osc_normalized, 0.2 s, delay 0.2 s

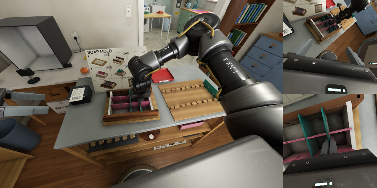R 522 -124 63, 32 -5 -95, -15 -99 0, 3. L 397 227 310, 23 -75 -63, -82 -50 29, 110. Base. Camera 127 -22 561, 65 -19 -74, -28 -96 0

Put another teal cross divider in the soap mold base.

[-0.001, 0.000, 0.000, -0.003, -0.011, 0.000, 0.59, 0.000, 0.000, 0.000, 0.000, 0.000, 0.000, -1.00, 0.000, 0.000, 0.000]
